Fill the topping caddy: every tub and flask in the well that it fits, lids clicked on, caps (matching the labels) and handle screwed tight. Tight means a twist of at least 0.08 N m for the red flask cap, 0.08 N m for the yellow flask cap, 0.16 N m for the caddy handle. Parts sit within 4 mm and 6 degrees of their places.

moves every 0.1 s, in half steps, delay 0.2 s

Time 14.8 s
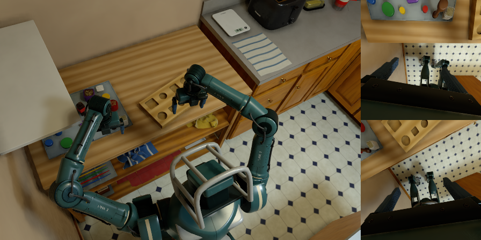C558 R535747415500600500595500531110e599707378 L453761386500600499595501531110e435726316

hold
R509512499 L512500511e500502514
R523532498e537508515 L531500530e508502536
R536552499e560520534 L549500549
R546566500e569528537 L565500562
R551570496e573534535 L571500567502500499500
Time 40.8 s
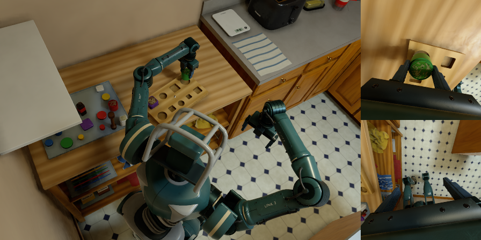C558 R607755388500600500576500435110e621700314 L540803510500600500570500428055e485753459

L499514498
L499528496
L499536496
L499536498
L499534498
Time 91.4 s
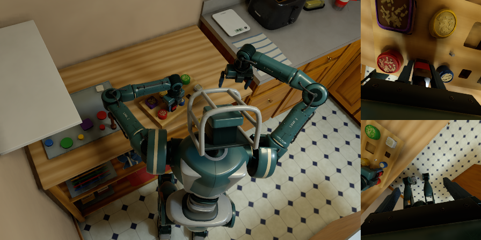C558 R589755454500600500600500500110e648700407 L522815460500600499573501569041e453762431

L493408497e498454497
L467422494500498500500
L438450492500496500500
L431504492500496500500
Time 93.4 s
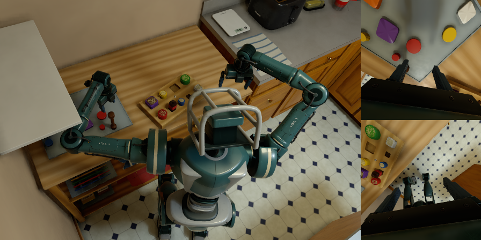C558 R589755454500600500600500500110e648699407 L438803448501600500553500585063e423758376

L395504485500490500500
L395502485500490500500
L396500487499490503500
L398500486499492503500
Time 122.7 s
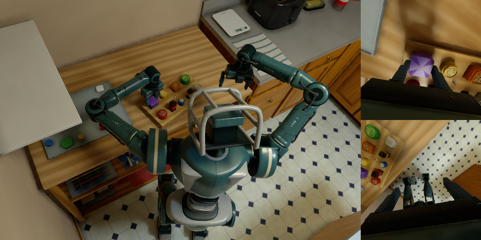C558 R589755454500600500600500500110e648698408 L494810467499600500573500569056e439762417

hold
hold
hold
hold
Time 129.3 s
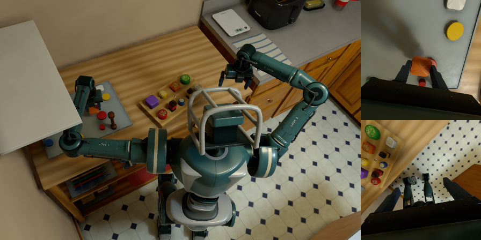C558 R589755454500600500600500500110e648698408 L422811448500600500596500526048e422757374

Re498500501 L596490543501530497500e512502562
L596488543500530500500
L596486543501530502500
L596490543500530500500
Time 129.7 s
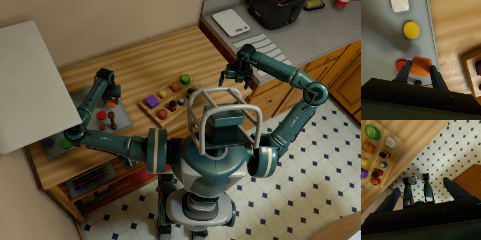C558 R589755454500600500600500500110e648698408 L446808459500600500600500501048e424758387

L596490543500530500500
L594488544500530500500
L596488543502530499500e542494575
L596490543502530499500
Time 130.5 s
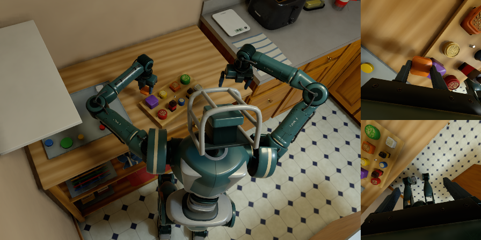C558 R589755454500600500600500500110e648699407 L488803478500600500590500456048e441758421

L594490544500530500500
L593494543500528500500e583490552
L589502541502526499500e577492541
L568516531502516499500e559502529
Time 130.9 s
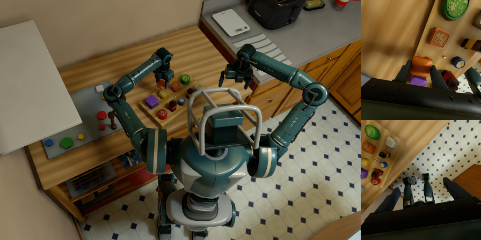C558 R589755454500600500600500500110e648699407 L509800488500600500577500437048e458758435

L543526519e539508517
L518520509
hold
hold
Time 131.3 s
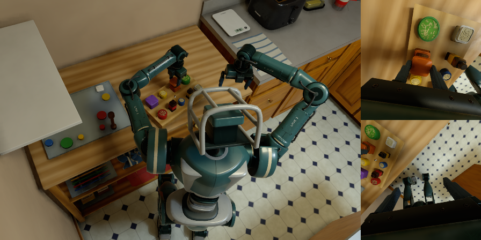C558 R589755454500600500600500500110e648698408 L524803495500600500569500427048e472757442

hold
L499512503
L499524503500502500500
L499530503
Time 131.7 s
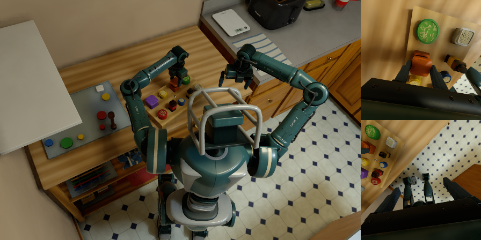C558 R589755454500600500600500500110e648698408 L525804495500600500569500428048e472758442

L501528502
L500522500
L500520500
L499520503
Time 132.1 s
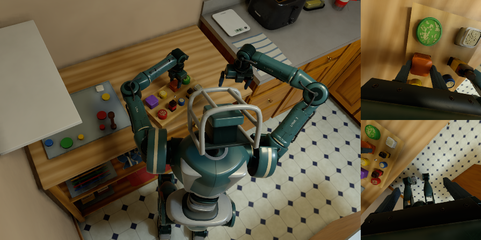C558 R589755454500600500600500500110e648698408 L525809496500600500568500427048e473760442

L499520503
hold
hold
L499512503
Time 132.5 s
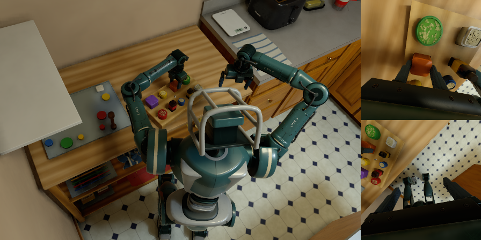C558 R589755454500600500600500500110e648698408 L525811496500600500568500427048e473761442

L499504503500500500510
L499502503500500500508
hold
hold
hold
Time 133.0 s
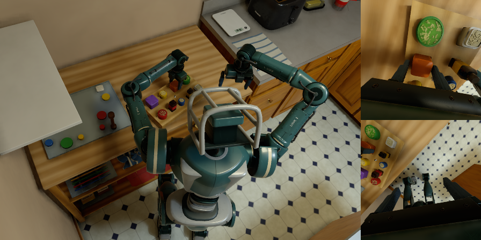C558 R589755454500600500600500500110e648699408 L525811496500600499568500427056e473761442

L500500500
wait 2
L492474496
L480452489500502500500
L451454475500514500500
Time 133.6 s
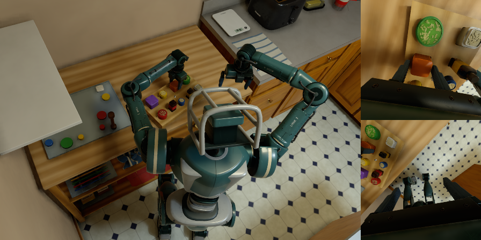C558 R589755454500600500600500500110e648698407 L525811496500600500568500427056e473761442

L427470461500526500503
L413486456500530500500e418492455
L409498453500532500504e416494446
L408504452500534500500
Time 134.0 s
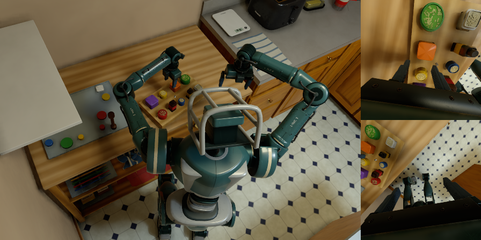C558 R589755454500600500600500500110e648698408 L515802491500600500560500420056e463758438

L408504452501534502503
L409504453499534503500
L409504453498534501503
L409506453498532501500
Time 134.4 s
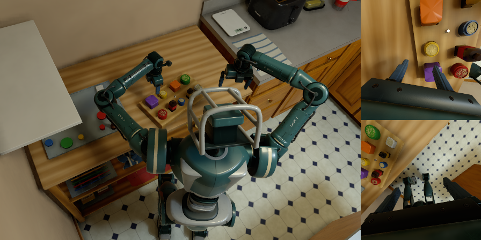C558 R589755454500600500600500500110e648698408 L495802480500600501538501408063e445758424

L409506453500532500500
L409506453500534500500
L409506453498534501500
L409506453498534501500
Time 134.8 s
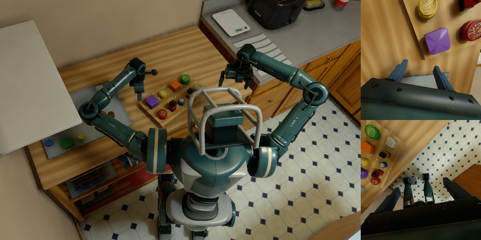C558 R589755454500600500600500500110e648698408 L475803470500600501514501401066e433759408

L409506453501534502500
L409506453501532502500
L409506453498532501500
L413512456498532501500
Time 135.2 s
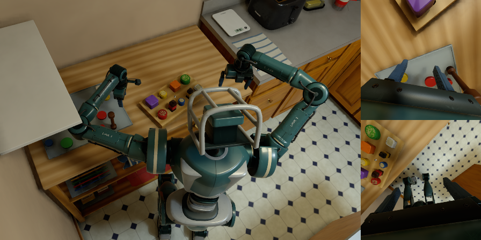C558 R589755454500600500600500500110e648698408 L455804459500600501488501401066e425758390

L418518459501530502500
L438528467501520502500
L462532480
L483520493
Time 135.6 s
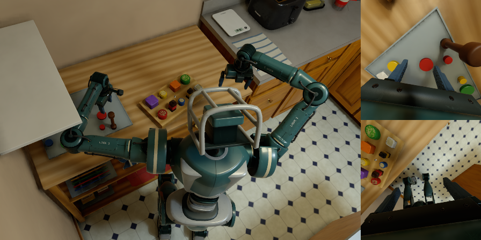C558 R589755454500600500600500500110e648698408 L436807449500600500465500406066e423757375

L494506499
hold
hold
L502516499500500500496
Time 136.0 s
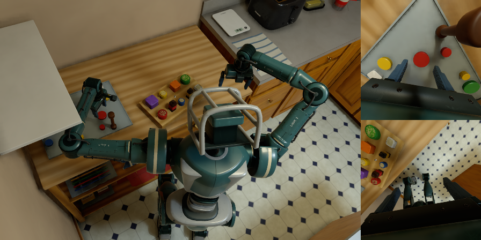C558 R589755454500600500600500500110e648698408 L430811446500600501462500408066e422756371

L503534498
L502540499
L502536499
L502530499
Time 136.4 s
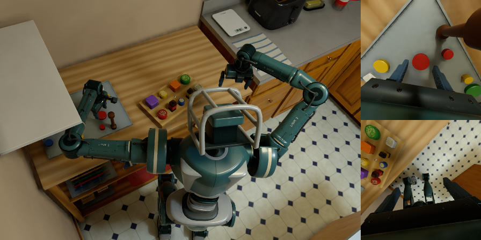C558 R589755454500600500600500500110e648698408 L431816446500600500462500408062e422757371

L500520500
L500512500
L500504500
hold
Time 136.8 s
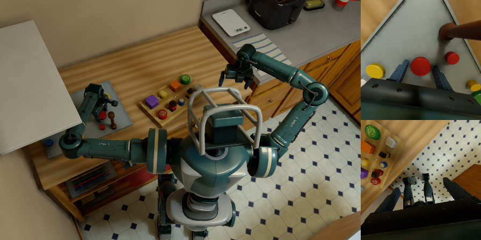C558 R589755454500600500600500500110e648698408 L431822446500600501462500408062e422757372

L500498500499500498460
L500500500499500498460
L500500500500500500460
L500500500500500500460
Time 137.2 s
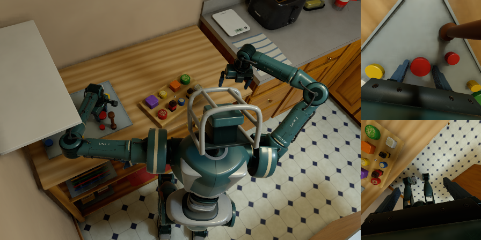C558 R589755454500600500600500500110e648698408 L431822446500600500462500408055e422757372

L500500500500500500490
L500500500500500500490
L500500500500500500490
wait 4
L501474502
L507446503500498500500
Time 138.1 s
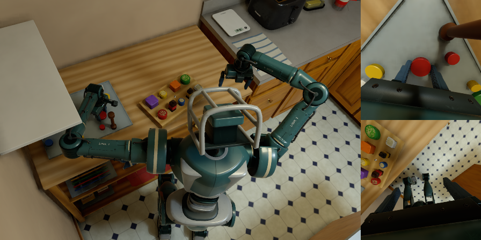C558 R589755454500600500600500500110e648698408 L431822446500600500462500408049e422757372

L531438513500492500500
L559444522498484501500
L580462525498476501500
L592476524499472498500
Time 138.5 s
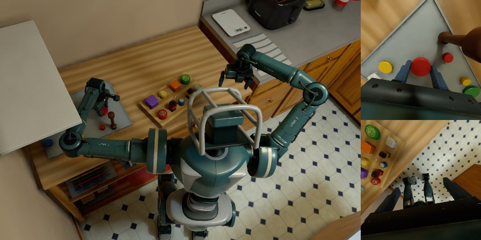C558 R589755454500600500600500500110e648698408 L436811448500600500466500406049e422757373

Re501500502 L598486515499470498500e507500549
L601490508499470498500
L599492499500470500500
L599494492499470498500
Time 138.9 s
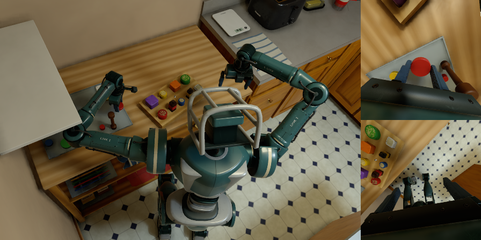C558 R589755454500600500600500500110e648698408 L456806452500600500487500401049e424758384

L599492492501468497500
L599490492499468498500
L600492489499470498500e527496567
L600494489499470498500
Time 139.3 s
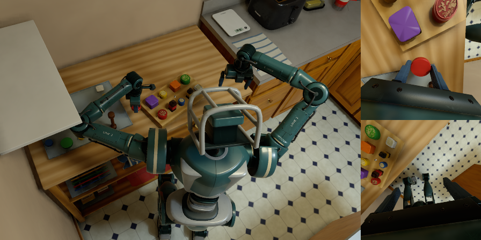C558 R589755454500600500600500500110e648698408 L478804451500600500510500401049e427758395

L596496492500470500500
L592498492500472500500
L573502493499480498500
L553506495499488498500
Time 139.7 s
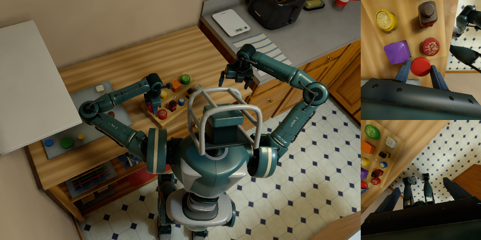C558 R589755454500600500600500500110e648699408 L500803449499600500532500405049e434758411

L527506496
L509502499
L500500500
hold
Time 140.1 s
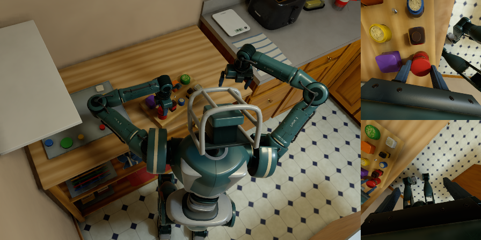C558 R589755454500600500600500500110e648699408 L509804449499600500540500408049e441759420

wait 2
L500512500
L503524501
L503528501
L500524500
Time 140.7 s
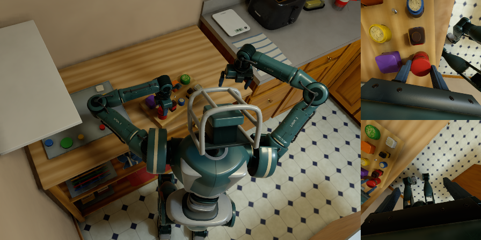C558 R589755454500600500600500500110e648699408 L509805449500600500539500408049e441759420

L500520500
L500518500
L500516500
L500520500
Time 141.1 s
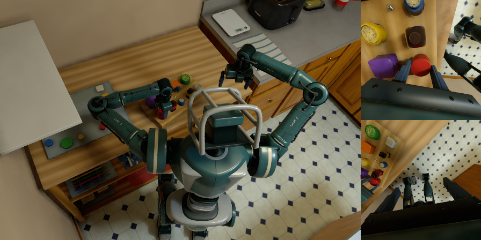C558 R589755454500600500600500500110e648699408 L510810449500600500539500408049e441762420

L502518499499500498500
hold
hold
hold
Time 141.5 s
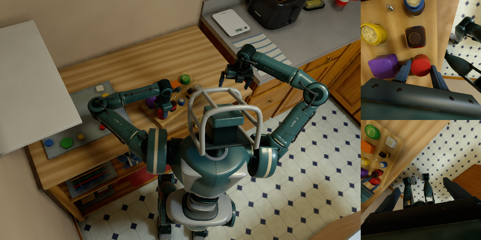C558 R589755454500600500600500500110e648699408 L509811449499600501539501408049e441762420

L502510499
L502502499497500499510e497492499
L502500499497500499509
L500500500
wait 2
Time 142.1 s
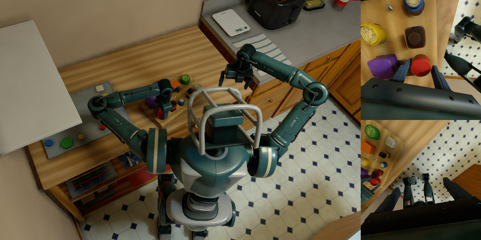C558 R589755454500600500600500500110e648699408 L510811449499600500539500408059e441761420

hold
L496480501
L487462502
L466460504502496499500
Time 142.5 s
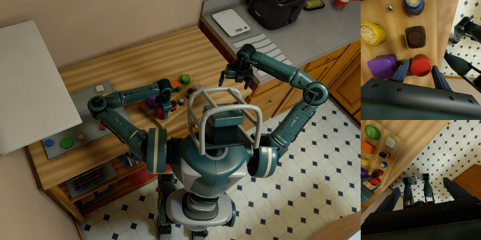C558 R589755454500600500600500500110e648698408 L510811449500600500539500408058e441761420

L447470508502492499500
L431484509500488500500
L418496511498484501500
L408500511500482500500
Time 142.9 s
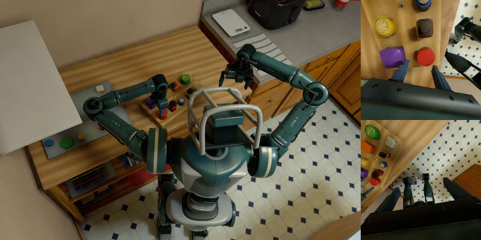C558 R589755454500600500600500500110e648698408 L503803450500600500542500409058e436758414

L400502511500482500500
L395502510501480502500
L391504508501478502497
L390504506500478500500
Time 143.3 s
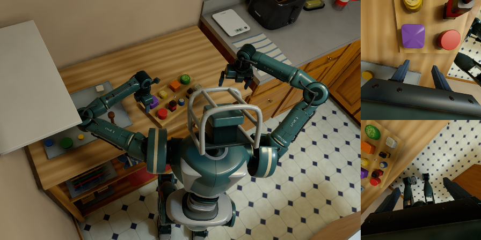C558 R589755454500600500600500500110e648698408 L483802452501600500554500416058e429758400

L390504503500480500497
L390502496501480502500
L390502489499478503500
L392504478498478501500
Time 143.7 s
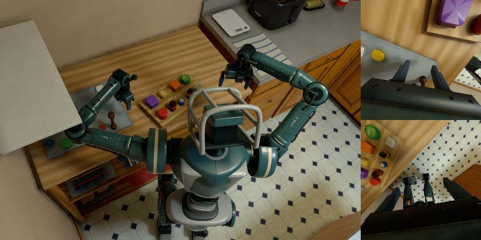C558 R589755454500600500600500500110e648698408 L458803453501600500566499425054e424758386

L397504467500480500500
L402504456501480502497
L404502450501478502500
L407502443500478500500e501498441
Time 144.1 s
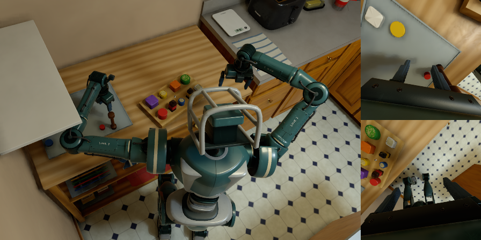C558 R589755454500600500600500500110e648698408 L437804449501600500577499436054e422756374

L407504440500480500500e502500447
L409504439501480502500e505500451
L412504437501478502500
L413504434498478501500
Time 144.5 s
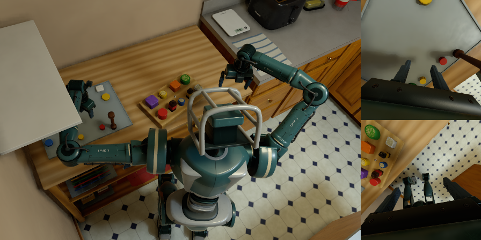C558 R589755454500600500600500500110e648699408 L414805435501600500587499450051e423755361

L416504434498480501500
L422502437500482500500
L430502441500482500500
L437502448498484501500
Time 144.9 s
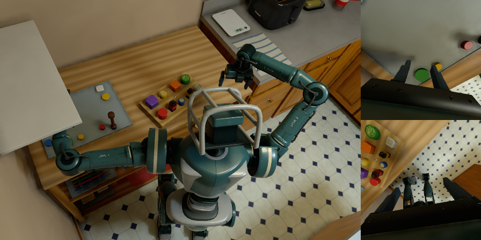C558 R589755454500600500600500500110e648698408 L395805421500600500594500465051e424755352

L445504453498486501500
L453510457501490502500
L462518466501494502500
L474524477
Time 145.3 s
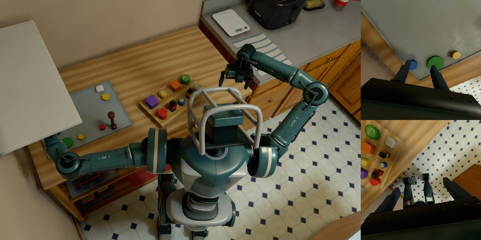C558 R589755454500600500600500500110e648698408 L381806409501600500597499477051e425754349

L486528487e501510497
L494518495
hold
hold
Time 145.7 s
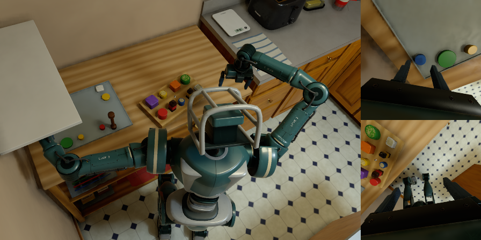C558 R589755454500600500600500500110e648699408 L375811403500600500598500479051e426755348

hold
hold
L501516502500500500497
L501530502
L501536502
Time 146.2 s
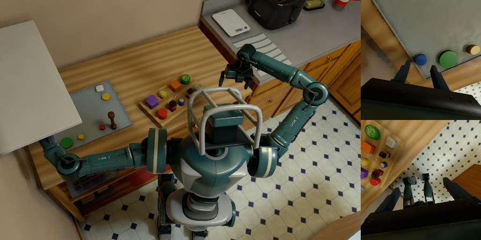C558 R589755454500600500600500500110e648699408 L374812403500600500598500479051e426755348

L501534502
L500528500
L500520500
L500510500
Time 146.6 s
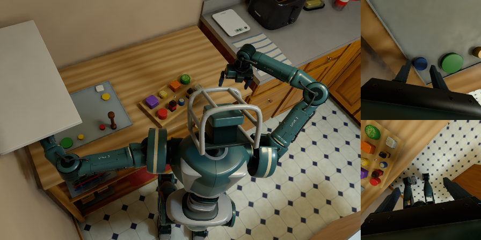C558 R589755454500600500600500500110e648699408 L375819403500600500598500479048e425755348

hold
L500500500500500500460
L500500500500500500460
L500500500500500500460
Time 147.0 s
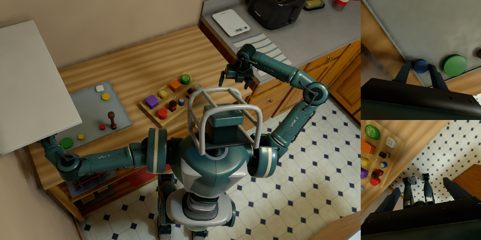C558 R589755454500600500600500500110e648699408 L375821403500600500598500479048e425756349

L500500500500500500461
hold
hold
hold
